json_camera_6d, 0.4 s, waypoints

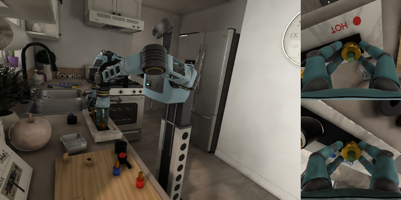R -337 63 1003, -9 97 24, -86 -20 47, 31, tips 19 -24 131, 19 24 131, -19 24 131, -19 -25 131. L -244 110 845, -9 97 24, 18 25 -95, 34, tips 20 24 131, 19 -26 131, -19 -24 131, -19 23 131. Base. Camera 412, 9 -97 -24
{"right": {"position": [-0.337, 0.063, 1.003], "rotation": [-0.503, 0.163, -0.849, -0.859, -0.201, 0.471], "gripper": 0.031, "thumb": [0.019, -0.024, 0.131], "index": [0.019, 0.024, 0.131], "middle": [-0.019, 0.024, 0.131], "ring": [-0.019, -0.025, 0.131]}, "left": {"position": [-0.244, 0.110, 0.845], "rotation": [0.980, 0.044, 0.196, 0.179, 0.250, -0.952], "gripper": 0.034, "thumb": [0.020, 0.024, 0.131], "index": [0.019, -0.026, 0.131], "middle": [-0.019, -0.024, 0.131], "ring": [-0.019, 0.023, 0.131]}, "base": [0.000, 0.000, 0.000]}

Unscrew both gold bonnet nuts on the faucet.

{"right": {"position": [-0.337, 0.063, 1.003], "rotation": [-0.994, -0.073, -0.083, -0.062, -0.249, 0.967], "gripper": 0.038, "thumb": [0.019, -0.027, 0.130], "index": [0.019, 0.028, 0.131], "middle": [-0.019, 0.028, 0.131], "ring": [-0.019, -0.027, 0.131]}, "left": {"position": [-0.244, 0.111, 0.845], "rotation": [0.702, 0.234, -0.673, -0.706, 0.105, -0.700], "gripper": 0.037, "thumb": [0.019, 0.027, 0.131], "index": [0.019, -0.026, 0.131], "middle": [-0.019, -0.028, 0.130], "ring": [-0.019, 0.029, 0.130]}, "base": [0.000, 0.000, 0.000]}
